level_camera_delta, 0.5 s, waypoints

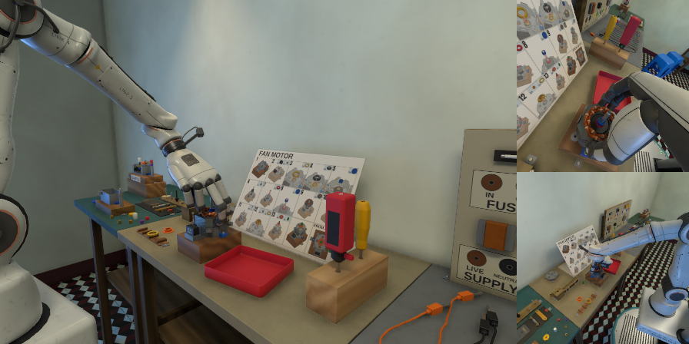R -135 260 828, 14 97 18, 68 4 -73, 75, tips 22 18 177, 34 114 178, 9 114 178, -15 61 79, -31 59 72. Base. Camera 366, 0 17 99, 100 1 0

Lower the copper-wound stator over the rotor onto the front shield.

R500500500500500500516t500490500i500510500m500510500r500498505l501498503 B500500500
